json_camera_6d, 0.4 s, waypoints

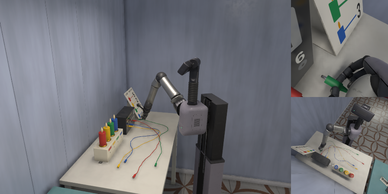R -44 217 2037, -48 87 8, 25 4 97, 3, tips 15 27 90, 15 48 92, 6 38 52, -9 36 47. Base. Camera 881, -1 -95 -31
{"arm": {"position": [-0.044, 0.217, 2.037], "rotation": [-0.842, -0.485, 0.235, 0.246, 0.041, 0.968], "gripper": 0.003, "thumb": [0.015, 0.027, 0.090], "index": [0.015, 0.048, 0.092], "middle": [0.006, 0.038, 0.052], "ring": [-0.009, 0.036, 0.047]}, "base": [0.000, 0.000, 0.000]}

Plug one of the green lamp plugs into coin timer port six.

{"arm": {"position": [-0.078, 0.215, 2.044], "rotation": [-0.828, -0.509, 0.234, 0.250, 0.039, 0.968], "gripper": 0.000, "thumb": [0.016, 0.033, 0.088], "index": [0.016, 0.043, 0.089], "middle": [0.006, 0.038, 0.052], "ring": [-0.009, 0.036, 0.047]}, "base": [0.000, 0.000, 0.000]}
